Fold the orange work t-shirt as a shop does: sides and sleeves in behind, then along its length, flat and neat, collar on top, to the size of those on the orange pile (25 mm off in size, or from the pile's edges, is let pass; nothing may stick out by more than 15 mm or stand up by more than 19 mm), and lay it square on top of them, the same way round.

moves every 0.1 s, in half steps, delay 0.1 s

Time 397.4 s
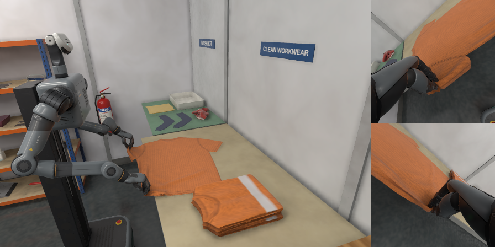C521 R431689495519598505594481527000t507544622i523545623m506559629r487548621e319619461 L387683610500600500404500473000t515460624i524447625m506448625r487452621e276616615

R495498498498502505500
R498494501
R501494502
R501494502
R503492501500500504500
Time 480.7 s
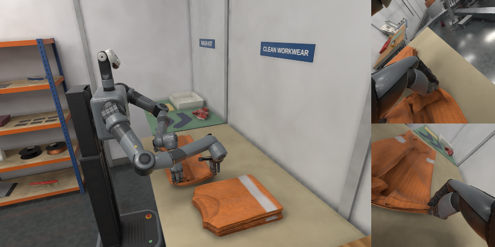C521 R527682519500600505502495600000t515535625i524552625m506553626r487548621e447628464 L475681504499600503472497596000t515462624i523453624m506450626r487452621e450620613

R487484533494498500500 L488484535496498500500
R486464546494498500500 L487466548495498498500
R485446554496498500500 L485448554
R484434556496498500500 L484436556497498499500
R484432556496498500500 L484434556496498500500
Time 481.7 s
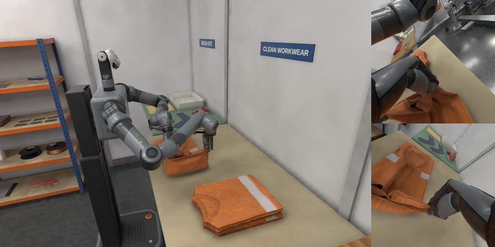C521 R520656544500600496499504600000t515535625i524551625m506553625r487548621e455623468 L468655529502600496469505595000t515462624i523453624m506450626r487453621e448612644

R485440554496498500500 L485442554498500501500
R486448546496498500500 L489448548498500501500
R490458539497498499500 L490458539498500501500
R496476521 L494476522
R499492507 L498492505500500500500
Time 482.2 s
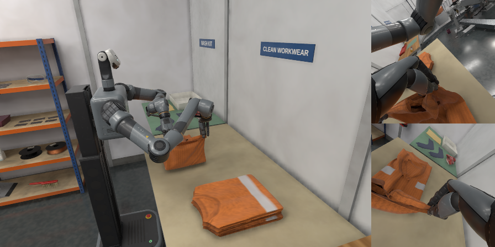C521 R516640558501600492497508600000t515535625i524551625m506553625r487548621e464618476 L464640543503600493469508595000t515462624i523453624m506450626r487453621e443604659

hold
hold
hold
hold
hold
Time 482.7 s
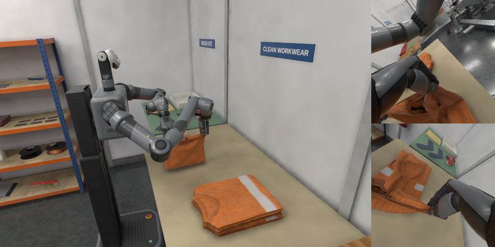C521 R516640558501600492497508600000t515535625i524551625m506553625r487548621e464618476 L464640543503600493469508595000t515462624i523453624m506450626r487453621e443604659

hold
R499500498
hold
hold
hold
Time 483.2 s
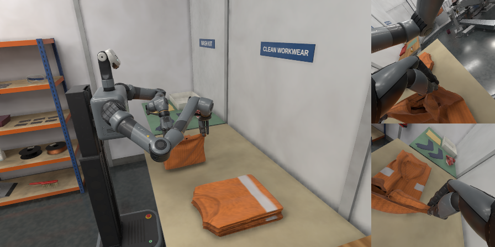C521 R516640558501600492497508600000t515535625i524551625m506553625r487548621e464618476 L464640543502600493469508595000t515462624i523453624m506450626r487453621e443604659

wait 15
R499500498 B500500502
R500500496 L499498498 B500500503
R500500496 B500500506
R500498494500502500500 L500500496500502500500 B500500508
R499498492 L500500494 B500500509
R500500489498502501500 L497500493500502500500 B500500510
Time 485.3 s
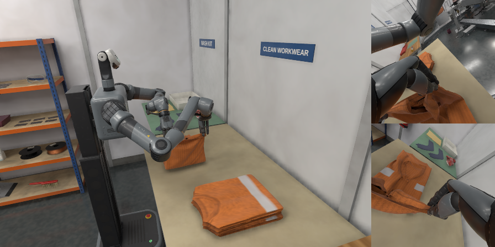C521 R516640559501600492496508600000t515535625i524551625m506553625r487548621e465618477 L464640544503600493468507594000t515462624i523453624m506450626r487453621e442604659

R500500485498504501500 L496500491500504500500 B500500512
R501500480500504500500 L497500488500504500500 B500500514
R500500478500504500500 L497500486500504500500 B500500514
R498500475500504500500 L498500486500504500500 B500500516
R500500472500506500500 L498500484500506500500 B500500517
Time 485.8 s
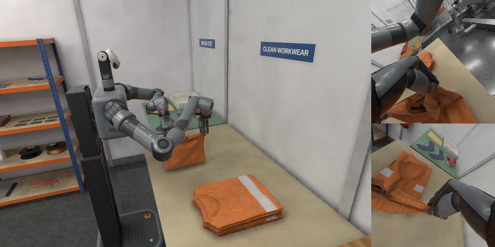C521 R516640561501600492495508600000t515535625i524551625m506553625r487548621e466618477 L464640545502600493467507594000t515462624i523453624m506450626r487453621e440604659

R500500472500506500500 L496498480500506500500 B500500518
R500500468500506500500 L496498480500506500500 B500500519
R501498465500508500500 L496500480499506498500 B500500521
R500500463500508500500 L496500478499508498500 B500500522
R500500463500508500500 L495500476500508500500 B500500522
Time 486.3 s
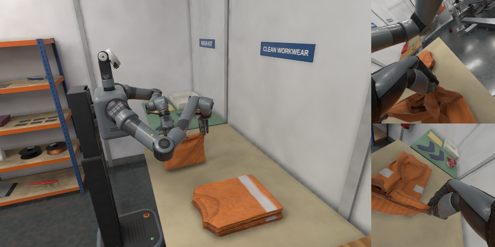C521 R516640562501600492494508599000t515535625i524551625m506553625r487548621e468618477 L465640546503600493465507593000t515461624i523453624m506450626r487453621e436604660

R500500461500508500500 L494500474500508500500 B500500522
R500500457498508501500 L496500474500508500500 B500500523
R501500454498508501500 L495500472500510500500 B500500524
R500500457500508500500 L495500472500510500500 B500500524
R500500457500510500500 L494498474500508500500 B500500524
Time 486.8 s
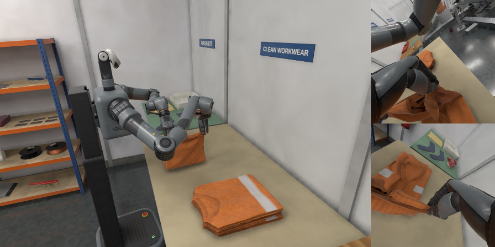C521 R516640563501600492493508599000t516535625i524551625m506553625r487548621e469617477 L465640547503600493465507593000t515461624i523453624m506450626r487453621e431604659

R501500454500510500500 L495498472500508500500 B500500524
R501500454500510500500 L495500472500510500500 B500500525
R501500454498508501500 L495500472498510501500 B500500524
R501500454498508501500 L495500472498510501500 B500500524
R501500454500510500500 L495500472499508498500 B500500523
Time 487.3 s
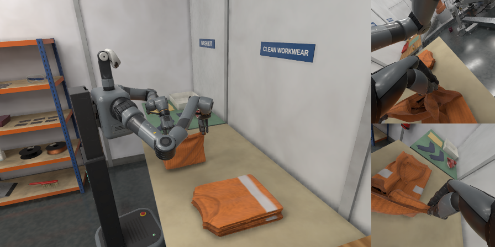C521 R516640564502600492493508599000t516535625i524551625m506553625r487548621e470616476 L465640547502600493465507593000t515461624i523453624m506450626r487453621e426603657

R498500453500510500500 L494500470499508498500 B500500523
R499500455498508501500 L494498470500510500500 B500500522
R502500456498508501500 L495498472500510500500 B500500522
R501500459500508500500 L497500475500508500500 B500500521
R501500459500508500500 L495500476500508500500 B500500520
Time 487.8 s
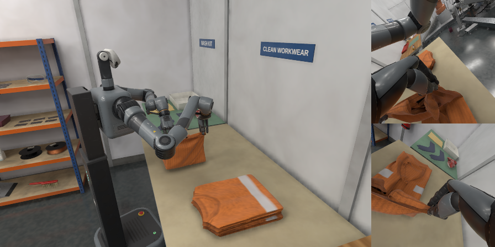C521 R516640563502600492493508599000t516535625i524551625m506553625r487548621e469615476 L465640547503600493465507593000t515461624i523453624m506450626r487453621e421603655

R501500459498508501500 L495498476500508500500 B500500519
R500500461498508501500 L495498476500508500500 B500500517
R500500463500508500500 L497500475500508500500 B500500516
R501500465500508500500 L497500477500506500500 B500500515
R501500470498506501500 L496500480500506500500 B500500514
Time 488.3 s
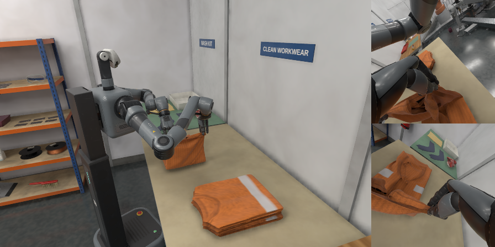C521 R516640562501600492494508599000t515535625i524551625m506553625r487548621e468615476 L465640546503600493466507594000t515461624i523453624m506450626r487453621e419602653

R500500472498506501500 L496500484500506500500 B500500512
R498500475500506500500 L496500484499506498500 B500500510
R499500477500504500500 L497500486499504498500 B500500509
R501498480500504500500 L497500486500504500500 B500500507
R500500483 L497500488 B500500506
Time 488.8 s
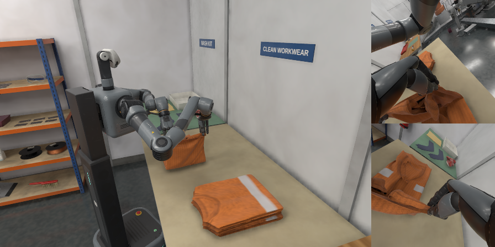C521 R516640561501600492495508600000t515535625i524551625m506553625r487548621e466617476 L464640545503600493467507594000t515461624i523453624m506450626r487453621e417602652

R500500485498502501500 L499498492500502500500 B500500504
R500500489498502501500 L500498494500502500500
R499500492500502500500 L500500496
R500500494e495494493 L499500496500502500500
R500500494 L499500496
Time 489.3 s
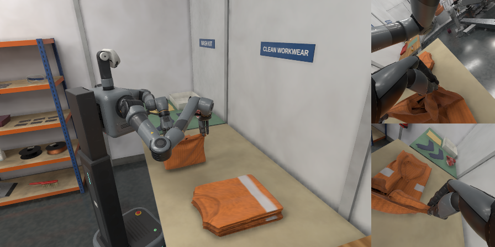C521 R516640559501600492496508600000t515535625i524551625m506553625r487548621e464617476 L464640544503600493467507594000t515461624i523453624m506450626r487453621e417602650

hold
hold
hold
hold
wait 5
R496486510 L496488510
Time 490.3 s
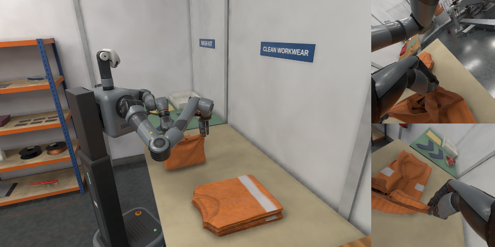C521 R516640558501600492496508600000t515535625i524551625m506553625r487548621e464617475 L464640544503600493468507595000t515461624i523453624m506450626r487453621e417602650

R492472523497500499500 L492474523497500499500
R490460539496498500500 L489460537
R486450551496498500500 L486452551497500499500
R483444561495498498500 L485444560496500500500
R480442564496496500500 L482444563496500500500
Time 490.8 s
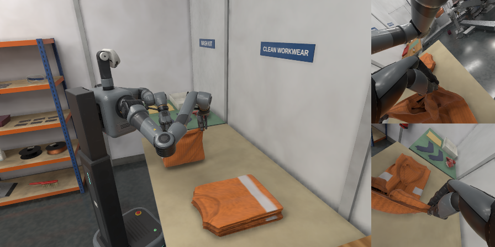C521 R514632566501599490495510599000t515535625i524551625m506553625r487548621e471612478 L462632551504600492468509594000t515461624i523453624m506450626r487453621e414599657

R481446566496496500500 L483448565496498500500
R483456565496498500500 L483456565496498500500
R482470563496498500500 L482470563496500500500
R482482563496498500500 L483484565497500499500
R483500565496498500500 L483502565497498499500
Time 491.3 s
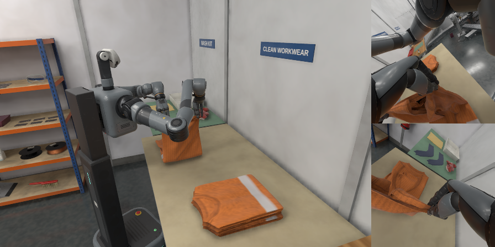C521 R510620583502599484493516598000t515535625i524551625m506552625r487548621e486599489 L457619568505599487467514594000t515461624i523453624m506450626r487453621e402598670

R482518568496498500500 L483518565496498500500
R482532568496496500500 L483534565496500500500
R483542565497496499500 L483542565496500500500
R482548563497498499500 L482548561496498500500
R482552561496498500500 L483552559
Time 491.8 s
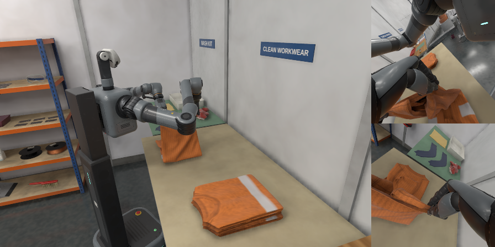C521 R505625601503598479490521597000t516535625i524551625m506552625r487548621e494600505 L453625586507598483467518593000t515461624i523453624m506450626r487453621e384604679

R485554558495498498500 L484556556497498499500
R485556558497496497500 L485556558497498499500
R485556558497496499500 L486556555496500500500
R485554554497498499500 L487554553496500500500
R487550548497498499500 L487552548497498499500
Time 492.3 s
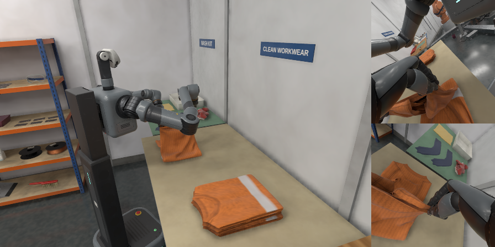C521 R501640617504597474488526596000t516535625i524551625m506552625r487548621e497608521 L448640602508598480466522591000t515461624i523453624m506450626r487453621e365610682

R488546546497498499500 L487548544
R488542539497498499500 L488542539497500499500
R490536534 L490536534
R493530526498500501500 L493530526e481498501
R495522519 L495522519500498500500
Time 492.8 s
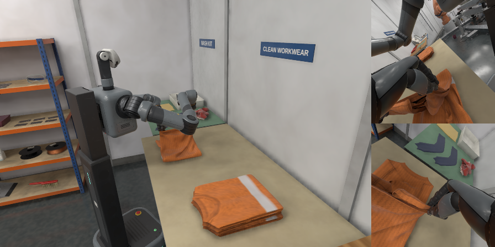C521 R498653629505596471487529595000t516535625i524551625m506552625r487548621e496614533 L445653614509597477465525590000t515461624i523453624m506450626r487453621e354613682

R496510510 L497510510
L499502503
R500500500
hold
hold
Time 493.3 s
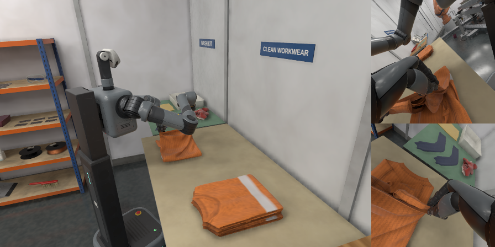C521 R497656632505595471487530595000t516535625i524551625m506552625r487548621e496615536 L445656617510597477465525590000t515461624i523453624m506450626r487453621e352613682

hold
hold
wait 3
R497498510500498500500 L497500510
R495498519497498499500 L494500522498500501500
R492502529 L492502533
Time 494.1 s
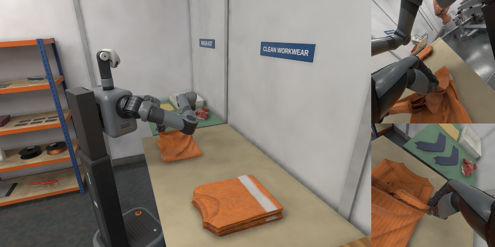C521 R497656633505595471486530594000t516535625i524551625m506552625r487548621e495615538 L444656618509597477465525590000t515461624i523453624m506450626r487453621e350612682

R492502533498498501500 L490504539497500499500
R490506534 L490506539497498499500
R492508533497498499500 L490508539
R493512531 L491512536
R492512529 L492514533498500501500
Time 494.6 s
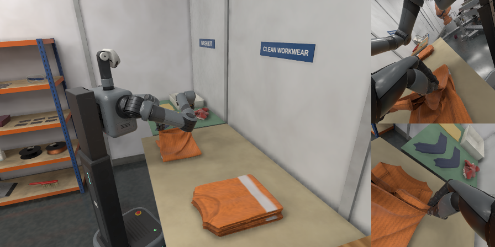C521 R495657641505595468485532594000t516535625i524551625m506552625r487548621e494615546 L442657627510596475464526589000t515461624i523453624m506450626r487453621e346611682

R493514525500498500500 L492514529
R497512519 L494512524499498498500
R497506510 L496508512
R499500503500500500500 L499504503500500500500
hold
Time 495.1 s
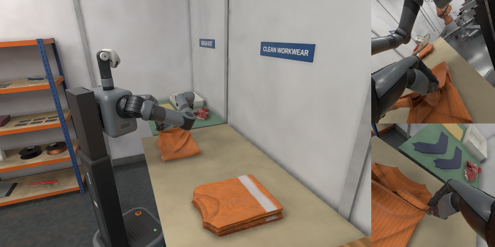C521 R494660647506595468484533593000t516535625i524551625m506552625r487548621e493615552 L440660634511596474463528589000t515461624i523453624m506450626r487453621e342611681

hold
hold
hold
hold
R500500500
R499504503 L499504503498500501500
